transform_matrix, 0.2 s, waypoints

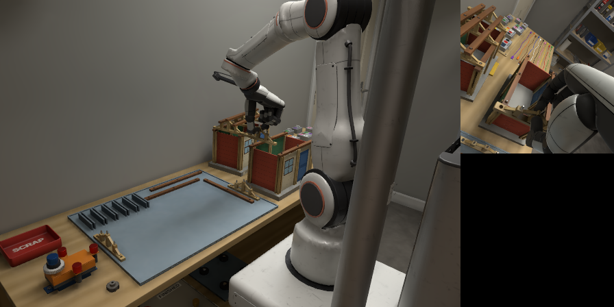R 501 -310 241, 0 -4 -100, -6 -100 4, 0, tips 25 53 154, 27 79 156, 9 64 89, -14 61 80, -31 59 72. Base. Camera -208 623 616, 63 -69 -36, -73 -68 4
matrix: 0.998 -0.059 0.003 0.501 -0.059 -0.997 -0.045 -0.310 0.005 0.045 -0.999 0.241; gripper: 0.000; thumb: 0.025 0.053 0.154; index: 0.027 0.079 0.156; middle: 0.009 0.064 0.089; ring: -0.014 0.061 0.080; little: -0.031 0.059 0.072
base: 0.000 0.000 0.000

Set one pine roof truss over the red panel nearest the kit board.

matrix: 0.998 -0.061 0.003 0.495 -0.061 -0.996 -0.062 -0.345 0.007 0.062 -0.998 0.235; thumb: 0.026 0.066 0.148; index: 0.029 0.067 0.149; ring: -0.015 0.061 0.080
